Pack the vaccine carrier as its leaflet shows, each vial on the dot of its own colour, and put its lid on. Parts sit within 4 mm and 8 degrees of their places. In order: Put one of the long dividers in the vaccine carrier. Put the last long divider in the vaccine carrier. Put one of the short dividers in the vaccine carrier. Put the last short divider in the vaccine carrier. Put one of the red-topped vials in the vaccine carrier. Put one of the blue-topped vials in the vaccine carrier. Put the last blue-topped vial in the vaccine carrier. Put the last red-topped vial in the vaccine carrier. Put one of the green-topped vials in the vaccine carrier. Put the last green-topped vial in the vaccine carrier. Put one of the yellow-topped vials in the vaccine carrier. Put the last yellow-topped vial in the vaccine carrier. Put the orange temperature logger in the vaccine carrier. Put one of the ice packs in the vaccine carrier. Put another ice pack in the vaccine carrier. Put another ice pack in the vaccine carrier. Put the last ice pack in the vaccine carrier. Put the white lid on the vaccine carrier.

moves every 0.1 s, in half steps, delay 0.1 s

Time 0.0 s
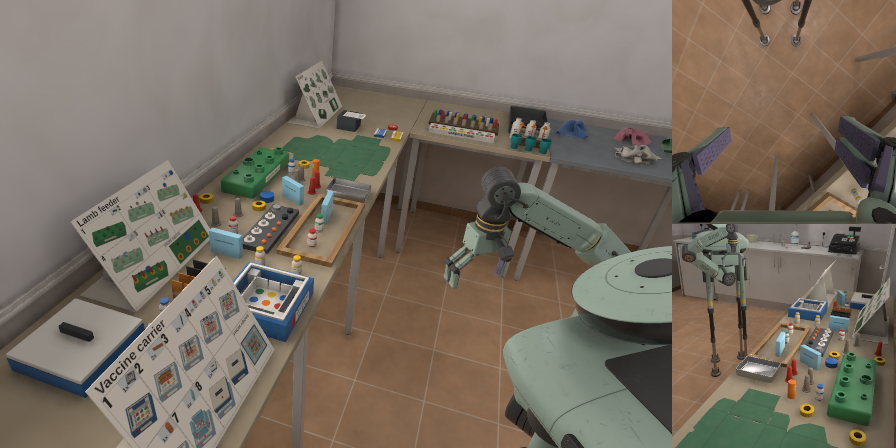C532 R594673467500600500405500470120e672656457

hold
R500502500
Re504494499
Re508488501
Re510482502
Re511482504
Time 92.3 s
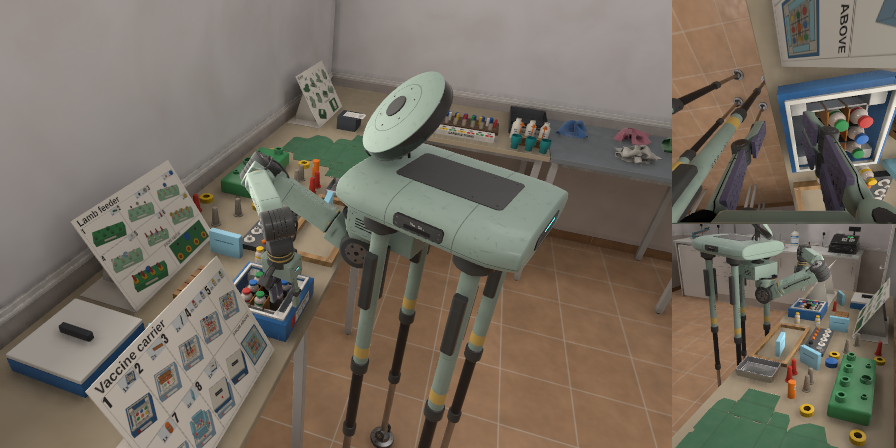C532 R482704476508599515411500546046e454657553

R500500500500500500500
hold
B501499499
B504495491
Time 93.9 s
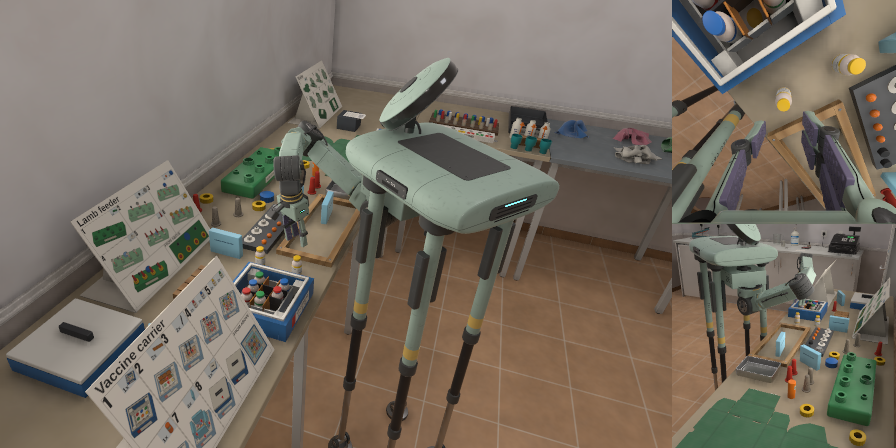C532 R484704547512599511433500574046e484657629

hold
hold
hold
hold
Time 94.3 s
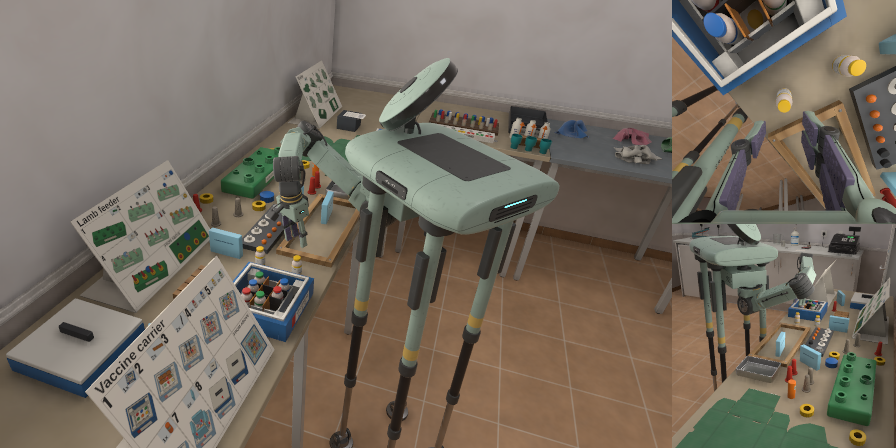C532 R484704546513598512433500574046e484657628

R500526500
R498554500
R498570498
R498566498
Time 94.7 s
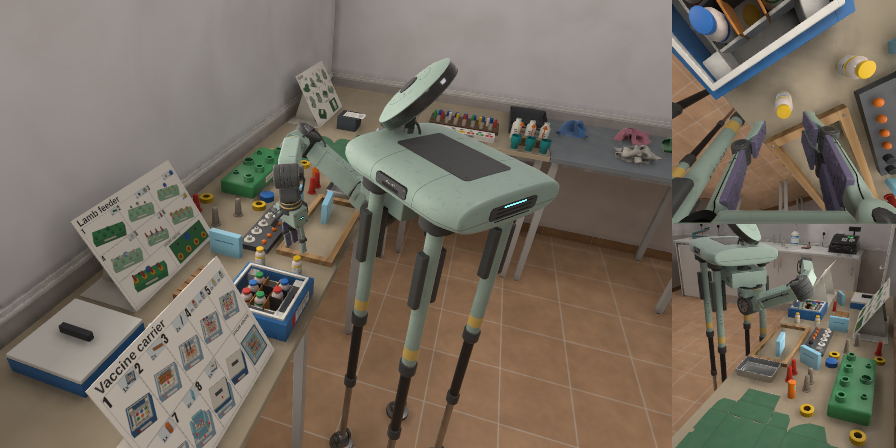C532 R483713546513598512433500574046e482660629

R500550500
R500534500498500500469
R500518500
hold
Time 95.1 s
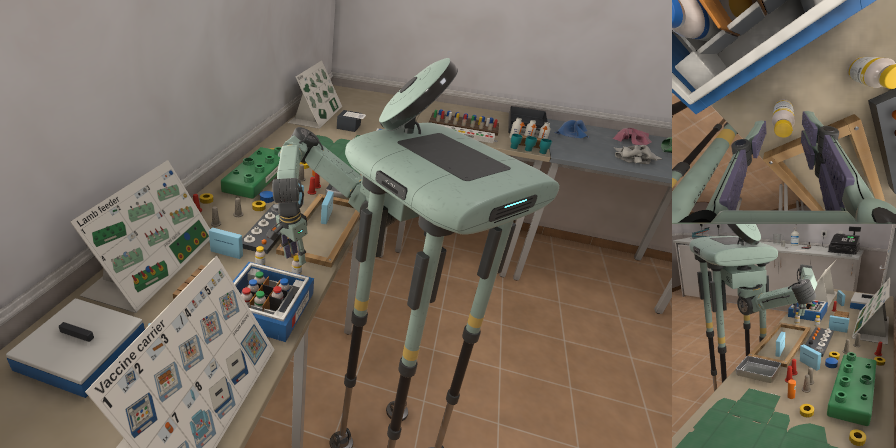C532 R483721546513599511433500574036e481663629

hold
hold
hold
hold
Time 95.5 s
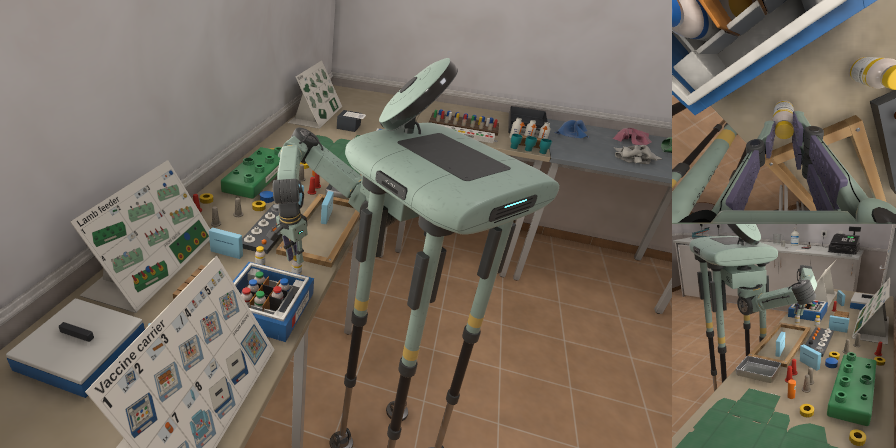C532 R483721546513599511433500574021e481663629

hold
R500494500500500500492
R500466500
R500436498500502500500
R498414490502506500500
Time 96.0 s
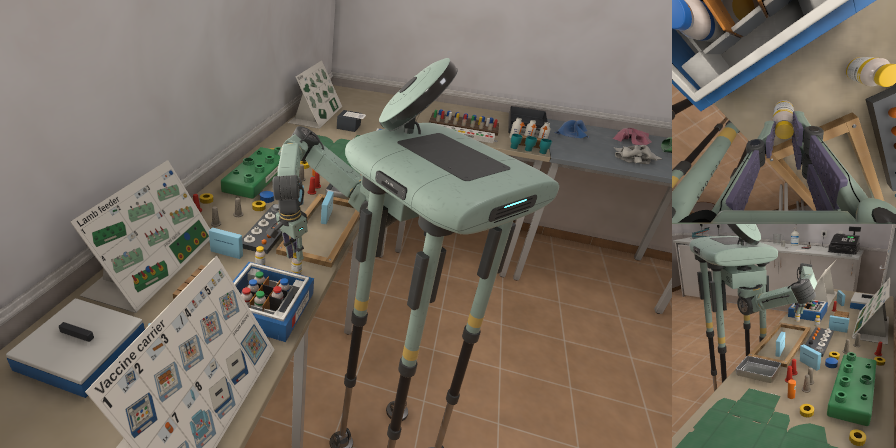C532 R483714546512599511433500574022e482661629

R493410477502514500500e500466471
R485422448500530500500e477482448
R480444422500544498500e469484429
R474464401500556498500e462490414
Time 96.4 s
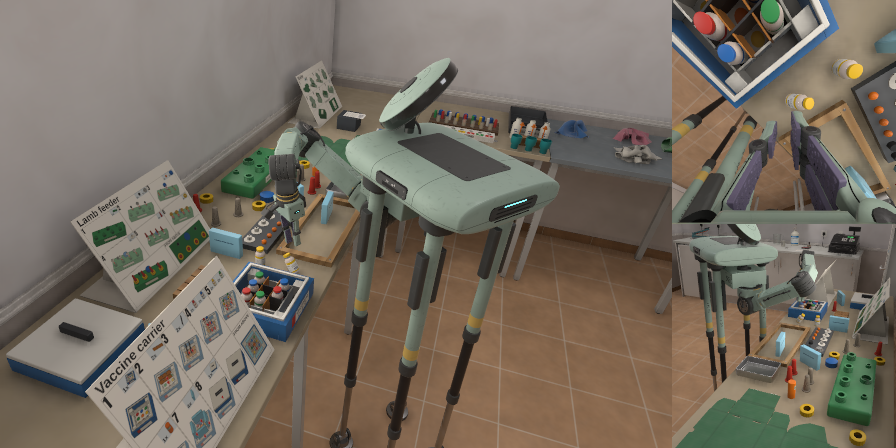C532 R481698536515598509449500586013e480655619

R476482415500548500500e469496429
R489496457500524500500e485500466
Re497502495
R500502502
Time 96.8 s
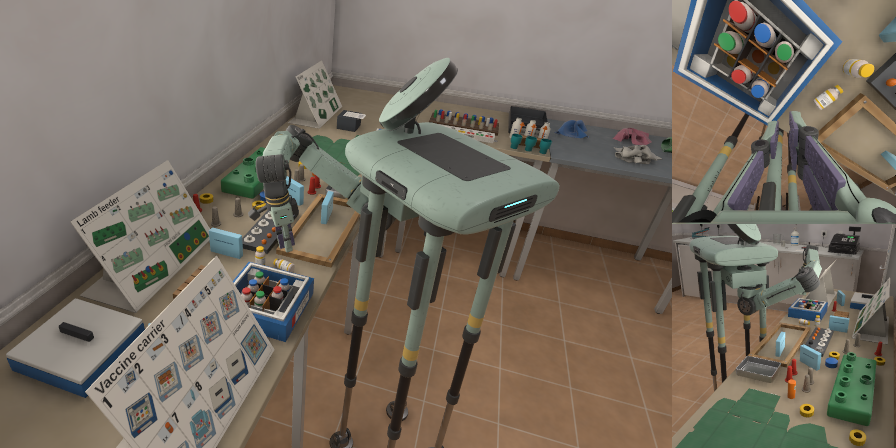C532 R478696525517598506469500595013e476654610

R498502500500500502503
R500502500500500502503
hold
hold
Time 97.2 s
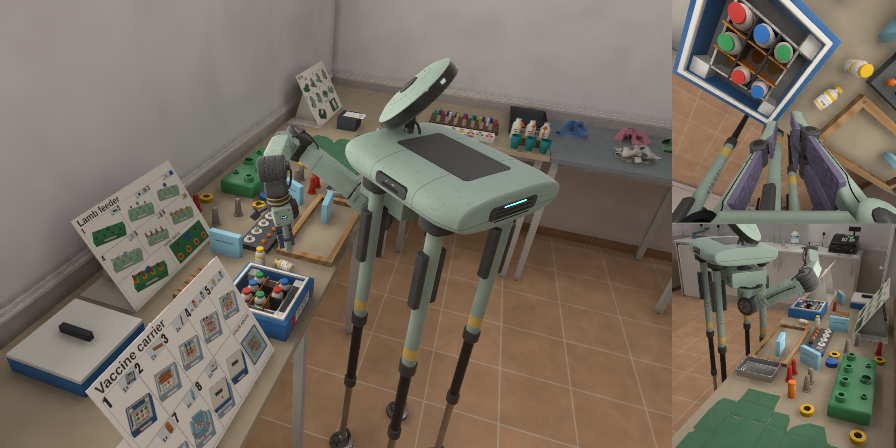C532 R478696525516599506469499595016e476654610

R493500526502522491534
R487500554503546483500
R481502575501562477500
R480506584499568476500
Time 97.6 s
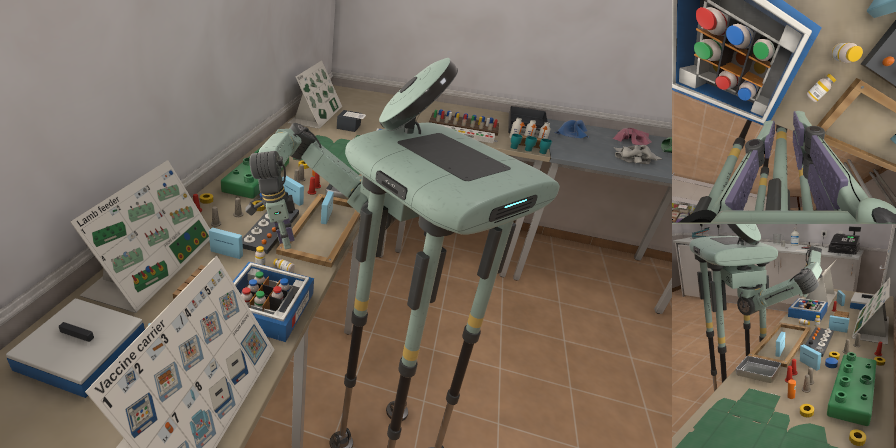C532 R476696535527596501496500600031e480655620

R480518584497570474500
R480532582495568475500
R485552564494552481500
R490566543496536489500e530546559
